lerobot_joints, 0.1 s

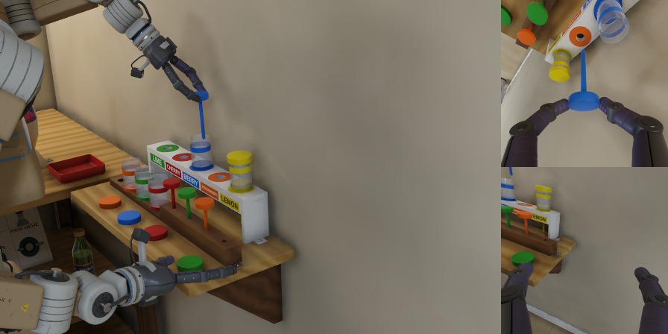R joints -37 5 -7 107 -7 8 78, 329 -196 113, 94 26 -21, 29 -94 16, 126, tips 0 -74 146, 0 74 147. L joints 74 35 -59 80 -67 -12 -12, 568 176 302, 46 -47 -75, 71 71 0, 34, tips 0 25 146, 0 -26 146. Torso joints 620. Base. Camera -221 -1208 741, 52 78 -36, 82 -57 -4
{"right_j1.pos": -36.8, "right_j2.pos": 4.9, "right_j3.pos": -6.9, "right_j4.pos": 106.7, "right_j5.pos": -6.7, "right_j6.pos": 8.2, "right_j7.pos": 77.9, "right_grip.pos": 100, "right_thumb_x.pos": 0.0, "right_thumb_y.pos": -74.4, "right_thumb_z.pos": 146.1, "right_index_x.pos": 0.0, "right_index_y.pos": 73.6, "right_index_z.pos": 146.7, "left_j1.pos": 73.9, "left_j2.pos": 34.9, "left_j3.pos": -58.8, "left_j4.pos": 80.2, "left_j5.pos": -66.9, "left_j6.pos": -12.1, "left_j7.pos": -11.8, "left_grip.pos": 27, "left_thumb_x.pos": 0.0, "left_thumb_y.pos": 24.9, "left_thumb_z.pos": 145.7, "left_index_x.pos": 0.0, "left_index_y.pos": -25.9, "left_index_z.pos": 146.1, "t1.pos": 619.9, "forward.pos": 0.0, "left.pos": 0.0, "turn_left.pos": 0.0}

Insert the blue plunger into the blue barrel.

{"right_j1.pos": -36.8, "right_j2.pos": 4.8, "right_j3.pos": -6.9, "right_j4.pos": 106.7, "right_j5.pos": -6.7, "right_j6.pos": 8.2, "right_j7.pos": 77.9, "right_grip.pos": 100, "right_thumb_x.pos": 0.0, "right_thumb_y.pos": -74.4, "right_thumb_z.pos": 146.1, "right_index_x.pos": 0.0, "right_index_y.pos": 73.6, "right_index_z.pos": 146.8, "left_j1.pos": 75.9, "left_j2.pos": 36.7, "left_j3.pos": -59.1, "left_j4.pos": 72.7, "left_j5.pos": -67.1, "left_j6.pos": -7.2, "left_j7.pos": -18.6, "left_grip.pos": 16, "left_thumb_x.pos": 0.0, "left_thumb_y.pos": 14.5, "left_thumb_z.pos": 142.6, "left_index_x.pos": 0.0, "left_index_y.pos": -10.1, "left_index_z.pos": 141.7, "t1.pos": 619.9, "forward.pos": 0.0, "left.pos": 0.2, "turn_left.pos": 0.0}
